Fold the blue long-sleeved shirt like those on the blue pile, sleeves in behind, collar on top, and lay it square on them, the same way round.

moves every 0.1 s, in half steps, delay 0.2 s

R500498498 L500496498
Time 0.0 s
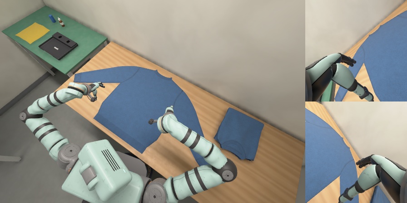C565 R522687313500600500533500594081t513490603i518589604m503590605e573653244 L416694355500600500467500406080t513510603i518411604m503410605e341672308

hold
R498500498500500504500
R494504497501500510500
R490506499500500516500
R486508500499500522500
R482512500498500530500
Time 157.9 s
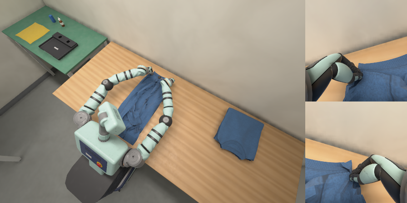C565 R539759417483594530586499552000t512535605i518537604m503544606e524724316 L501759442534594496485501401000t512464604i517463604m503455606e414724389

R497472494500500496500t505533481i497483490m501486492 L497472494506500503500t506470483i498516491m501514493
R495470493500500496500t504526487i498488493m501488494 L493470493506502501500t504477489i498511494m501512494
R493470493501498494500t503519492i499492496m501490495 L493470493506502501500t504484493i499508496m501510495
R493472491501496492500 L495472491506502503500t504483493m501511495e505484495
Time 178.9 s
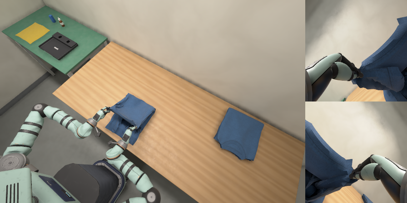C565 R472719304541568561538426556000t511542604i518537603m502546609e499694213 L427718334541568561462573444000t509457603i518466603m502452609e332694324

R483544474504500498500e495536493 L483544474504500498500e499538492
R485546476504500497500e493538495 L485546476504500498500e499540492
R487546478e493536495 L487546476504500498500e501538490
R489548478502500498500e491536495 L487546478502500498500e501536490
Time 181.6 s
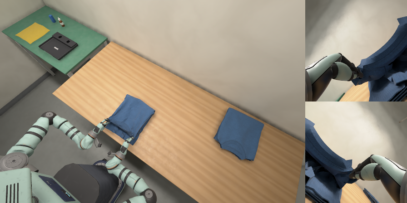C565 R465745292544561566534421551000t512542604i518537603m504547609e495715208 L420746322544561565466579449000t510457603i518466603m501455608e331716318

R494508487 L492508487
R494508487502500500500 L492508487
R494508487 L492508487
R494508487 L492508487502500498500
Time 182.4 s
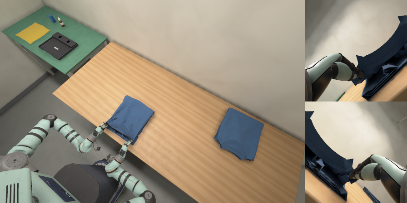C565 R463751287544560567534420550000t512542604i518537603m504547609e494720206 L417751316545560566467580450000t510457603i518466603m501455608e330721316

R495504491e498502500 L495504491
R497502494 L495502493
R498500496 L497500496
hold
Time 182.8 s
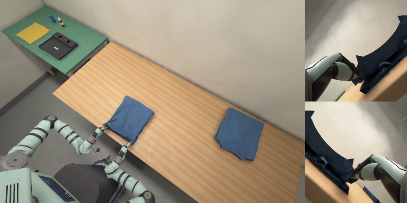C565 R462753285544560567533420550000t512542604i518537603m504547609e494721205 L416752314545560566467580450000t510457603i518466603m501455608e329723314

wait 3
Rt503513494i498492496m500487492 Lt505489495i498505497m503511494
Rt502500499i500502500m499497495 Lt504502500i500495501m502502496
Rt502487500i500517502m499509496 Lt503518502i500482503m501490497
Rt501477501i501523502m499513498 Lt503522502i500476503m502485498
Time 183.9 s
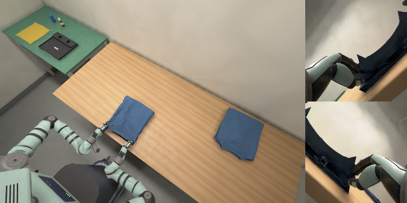C565 R462753284545560567533420550019t513526604i519556605m503559606e493721205 L415753314545560566467580450018t513475604i519446605m503442605e329724314

Rt500501501 Lt500499500m500501500
R498496498
hold
hold
R500496498 L498494498
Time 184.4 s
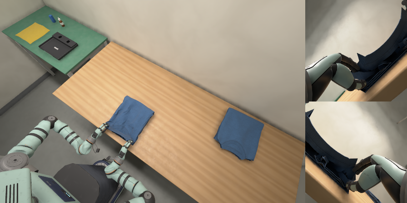C565 R461753284544560567533420550030t513518605i518560605m503561605e493721205 L415753314545560566467580450030t513482605i518440606m504439605e329724314

R500494498
R498494498
R496494498 L498494498
L498494496
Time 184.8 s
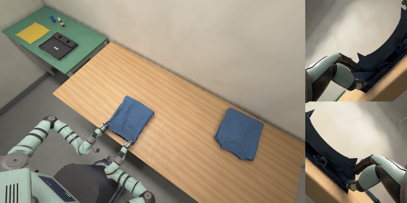C565 R462752284545560567533420550030t513518605i518560605m503561605e494721205 L415752314545560566467580450030t513482605i518440606m504439605e329724314

R497496496 L497494496e506496503
R495494493 L497494494
R493494491 L493494491
R492494487 L490494487
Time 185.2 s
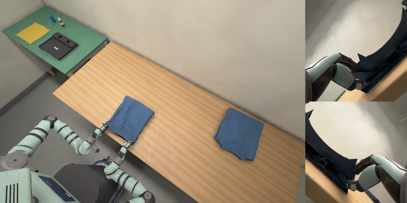C565 R461752284545560566533420550030t513518605i518560605m503561605e494721205 L415752313545560566467580450030t513482605i518440606m504439605e329723315

R488494480 L488494482
R487492478 L487492478
R485488478 L485490476
R485484478e498504496 L485484476
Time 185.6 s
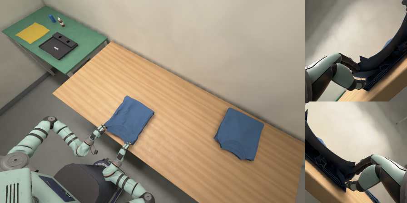C565 R459751281545560567533420550030t513518605i518560605m503561605e493722203 L413751311545560566466580450030t513482605i518440606m504439605e328724314

R485476478e500500496 L486476480
R486470482e500500496 L488470482
R492462487e502496498 L490462487
R495466491e504494500 L493466491
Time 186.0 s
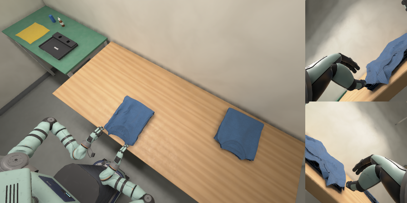C565 R456747276544560566533420550030t513518605i517560605m503561605e493724201 L410747306545560566466580450030t513482605i518440606m504439605e326727313

R497482496 L498482496
hold
hold
hold
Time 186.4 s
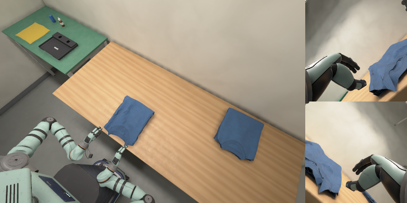C565 R455742275544560566533420550030t513518605i517560605m503561605e494723201 L409742304545560566466580450030t513482605i518440606m504439605e326726313

R500496502496500503500t500495500i500505500m500504500 L500496500496500502500t500505500i500495500m500495501
R501494506491500505500t500489500i500511500m500510500 L504494502491500505500t500511500i500489500m500490501e505488507
R503492508489500509500t500486500i500514500m500514500 L509492507487500508500t500514500i500486500m500486500
R506490513484500512500 L511490509484500512500
R506492515480500514500 L513492510480500514500
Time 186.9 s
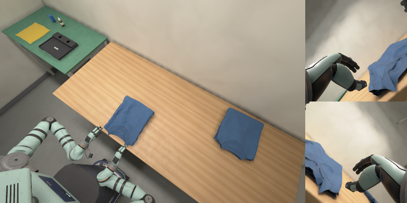C565 R455742275543562565534422552034t513516605i517563605m503563605e494722201 L409742305544562565466578448034t513484605i518437606m504437605e326725313

R506492515478500513500e508476513 L513492512478500515500
R506492515476500515500e508472513 L513492512478500515500e511478511
R506492515476500515500e509472511 L511492511478500515500e511476511
R506492513478500515500e509472511 L511492511476500515500e509478511
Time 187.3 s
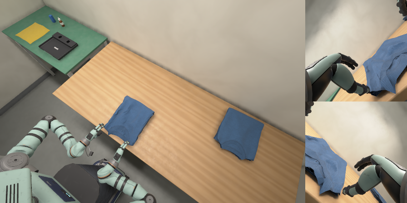C565 R456742278537574556541433561058t513504605i518575605m503575605e496718203 L412742307538574556459567438058t513496605i518425606m504425605e328722315

R508494513478500515500e509470511 L511494511476500515500e509478511
R508496513478500515500e507470511 L509496511478500515500e509476511
R506500513478500515500 L507500511478500515500e509476509
R506508513478500515500 L509508511478500515500
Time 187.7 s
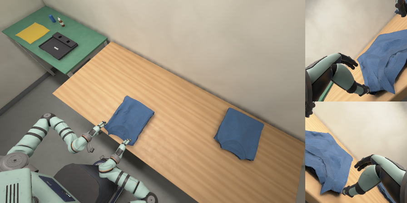C565 R458741282527588540549452573059t513504605i518575605m503575605e497713205 L415741310527588539451547427059t513497605i518425606m504424605e330718317

R507516511476500515500 L509516511476500513500
R507518509478500513500 L507520509478500513500
R505520509482500512500 L505520509482500512500
R503518506487500510500 L503518504487500510500
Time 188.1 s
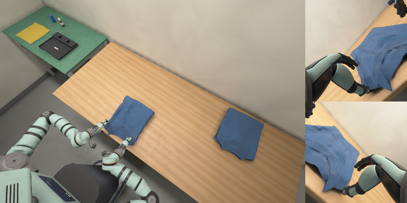C565 R460744284516596523553472580059t513504605i518575605m503575605e498708208 L416744312516596523447528420059t513497605i518425606m504424605e331714319

R504512502491500507500 L502512502489500507500
R502504500496500503500 L500504500
hold
hold
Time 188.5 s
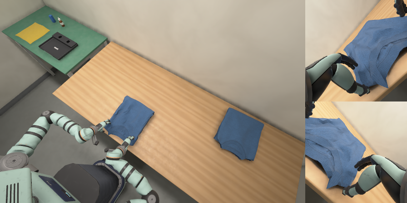C565 R461749285509599513555484582059t513504605i518575605m503575605e498707208 L417748313508599513445515418059t513497605i518425606m504424605e332713319

R498500498 L498500500
R498502498 L498504500
R498506500 L498506498
R498510500 L500508498
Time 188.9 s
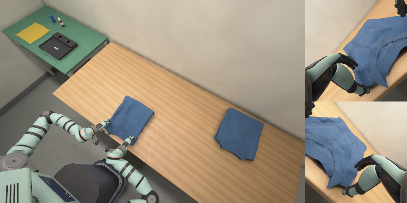C565 R461750285508599512555486582059t513504605i518575605m503575605e498707208 L417749313508599511445514418059t513497605i518425606m504424605e332713319

R498510498 L500512498
R498512498 L498514498
R498514498 L498512498
R498514498 L498512500
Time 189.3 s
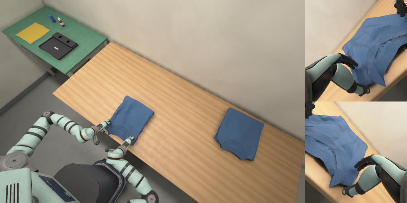C565 R461752286508599512555486582059t513504605i518575605m503575605e498709208 L417752313508599511445514418059t513497605i518425606m504424605e332715319

R498512498 L498512500
R498512498 L498512498
R500510500 L498512498
R500510500 L498510498
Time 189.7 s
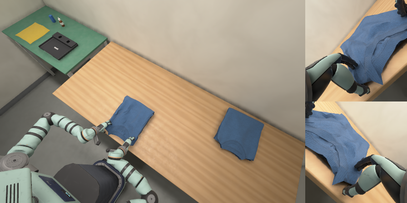C565 R461756285508599512555486582059t513504605i518575605m503575605e497711208 L417756313508599511445514418059t513497605i518425606m504424605e331717318

R498508498 L498506498
R498504498 L500504500
hold
L498498498m500501500
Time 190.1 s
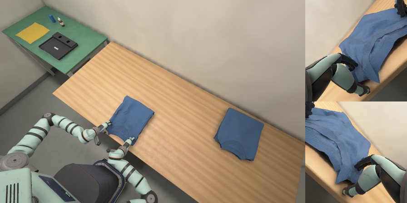C565 R461758286508599512555486582059t513504605i518575605m503576605e497713207 L417758313508599512445514418059t513497605i518425606m504424605e331718317

Le504492502
hold
hold
hold
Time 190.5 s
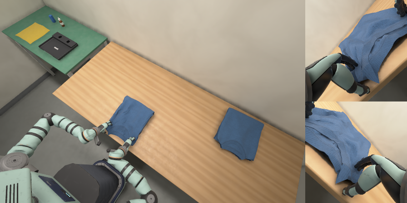C565 R461758286508599512555486582059t513504605i518575605m503576605e497713207 L417758313508599512445514418059t513497605i518425606m504425605e331717317

Lm499501501
hold
Rt500499499
hold
Ri501499500
hold
Rm500499500 Lm500500499
Rt500501501
Lm501500499
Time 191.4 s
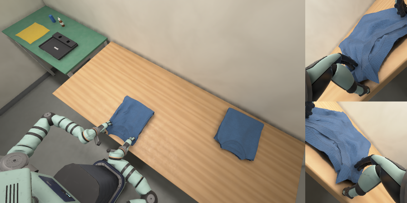C565 R461759286508599512555486582060t513503604i518575605m503575605e497713207 L417758313508599512445514418059t513497605i518425606m503425605e331717318

hold
Ri499500500
hold
hold
hold
Lm500500501
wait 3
R500498500t500503500i500496500m500496500 L500498500t500496500i500503500m500504500
R502498502502500498500t500504500i500495500m500495500 L502498502502500498500t500495500i500504500m500505500
R503498504i500495500m500495500 L503498504i500504500m500505500
R502498504502500498500t500504500i500495500m500495500e502496504 L502498502502500498500t500496500i500504500m500505500
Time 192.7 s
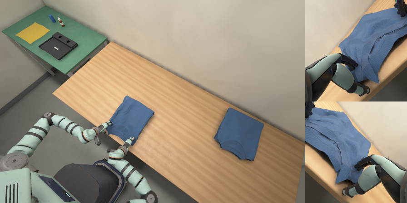C565 R461758286508599512555486582059t513504605i517574605m503575605e497713207 L417758314508599512445514418058t513496605i518425606m504425606e331717318

R502498504504500497500t500504500i500495500m500495500 L502498502504500498500t500496500i500504500m500505500
R502498502504500497500t500504500i500495500m500495500 L502498504504500498500t500496500i500504500m500505500
R502500502504500497500t500504500i500495500m500495500 L503498504504500497500t500496500i500505500m500505500
R503500504504500497500t500504500i500495500m500495500 L502500502504500497500t500496500i500505500m500506500
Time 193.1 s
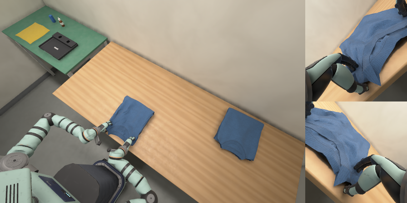C565 R462758287509599514555483582049t513507605i517568605m503569605e497712208 L418758315509599514445517418048t513492605i518430606m504431606e331718317

R503500504506500497500t500505500i500495500m500495500 L502500502504500497500t500496500i500505500m500506500
R503500504506500497500i500495500m500495500 L503500504506500497500t500496500i500506500m500506500
R503502504507500495500t500505500i500495500m500495500 L503500504507500495500t500496500i500506500m500506500
R502502504509500493500t500505500i500495500m500495500 L502500504507500495500t500496500i500506500m500506500
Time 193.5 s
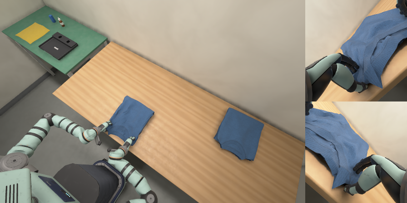C565 R462758288511598517554479581041t513510605i517563605m504563605e497713207 L419758316512598517446521419039t513488605i518436606m504438606e331718317

R502502502509500493500t500505500i500495500m500495500 L502502504509500495500t500495500i500506500m500506500
R504502502511500493500t500505500i500495500m500495500 L503502504511500493500t500495500i500506500m500506500
R503504504513500492500t500505500i500495500m500495500 L502502504513500492500t500495500i500506500m500506499
R502504504515500490500t500505500i500495500m500494500 L502502502515500490500t500495500i500506500m500507499
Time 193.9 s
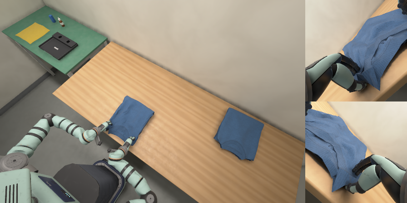C565 R463758289515596523553473580031t513514605i517557605m504557605e496714207 L420758317515596522446527420028t513484605i518442606m504444606e331719317

R502504504516500488500t500505500i500495500m500494500 L502504502518500488500t500495500i500507499m500506499
R502506502516500488500t500505500i500494500m500494500 L502504502516500488500t500496500i500507500m500505500
R502504502511500493500i500494500m500494500 L502504502509500493500t500496500i500506500m500505500
Rt500503501i500494500m500494500e500500502 L500502500504500498500t499496500i500506500m500505500
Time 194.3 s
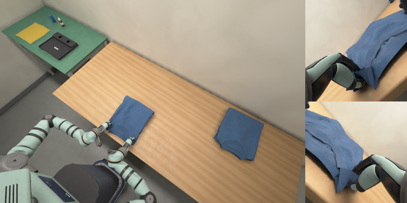C565 R464758290521592532551461577018t513520604i517551606m504551606e495717205 L420758318522592533449539424015t513478604i518449606m504451605e330722315

Rt500504500i500493499m500494499 L500502500t499496500i500507498m500506499
Rt500504500i500493499m500493499 Lt499496500i500508498m500506499
Rt500506500i500493498m500493499 Lm500507499
Rm500493499 Lt500498500i499502500m500503499
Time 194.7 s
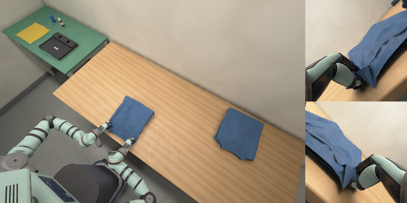C565 R464758290524590536550456575008t513525605i518545606m503545606e495718205 L421758318525590536450544425007t513474604i518454606m504455606e330723315

Rt501515495i499490496m501493496 Lt501483495i498512496m500508496
Rt503530487i497481490m501487492 Lt503469486i497521489m501513492
Rt505539478i496474485m502484490 Lt505461478i497527484m501516490
hold
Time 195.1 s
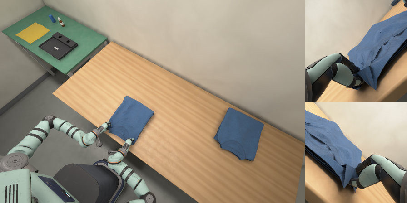C565 R464758290524590537550456575004t513525605i518542605m503543607e495718205 L421758318525590537450544425005t513474605i518456606m504456607e330723315

hold
Rt506537479i496477485m502484491 Lt505462479
Rt506538479i496476485 Li497527484m501516491
hold
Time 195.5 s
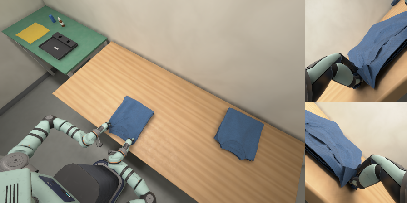C565 R464758291524590537550456575000t512529604i518539604m503541606e495718205 L421758318525590537450544426002t513472604i518457606m504457606e330723315

Rm502484490
Rt506538478i496476484
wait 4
R500496498 L500496500500500500500
R500490498502500498500 L500490500e502490504
R500482500 L500484502502500498500e501488506
R498474500502500498500 L498476502m501516490e500490504
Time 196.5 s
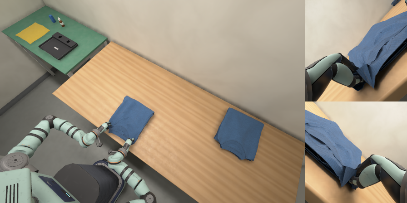C565 R464758290524590537550456575000t512529604i518539604m503541606e495718205 L421758318525590537450544426001t513472604i518457606m504457606e330723315

R500470498504500498500 L498470500502500496500e500492504
R500468498504500497500 L500468502504500497500e502490504
R500468500504500497500 L502468502504500498500e503488504
R502466502 L502466504504500498500e503488506
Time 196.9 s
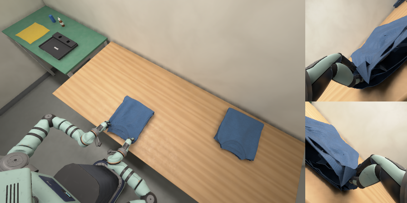C565 R465753291526588539549453574000t512529604i518539604m503541606e496716205 L421753319526588539451547427001t513471604i518457606m503457607e329721316

R504466502502502498500 L501466506504500497500e501488506
R504468502504502497500 L501468506e501488506
R504470502 L502470504502500498500e503488504
R504474502502500498500 L500474502504500498500e503490504
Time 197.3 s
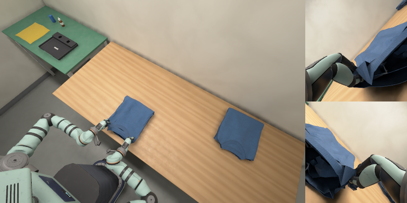C565 R465747291527587540549451573000t512529604i518539604m503541606e497714205 L421747320528587541451549428001t513471604i518457606m503457607e330718317

R502478502502500498500 L500478502
R500484502 L502484502502500498500
R500490500 L500490500
hold
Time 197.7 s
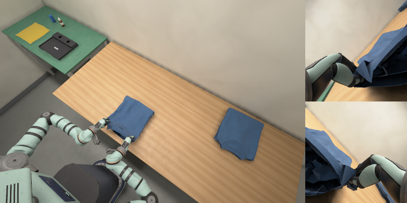C565 R466741292529586542548449571000t512529604i518539604m503541606e497712206 L422741321528586542452551429001t513471604i518457606m503457607e330716318

hold
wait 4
R500488500502498498500 L500488502
R502478504 L503478504502500498500
R503468506502500498500 L505468509
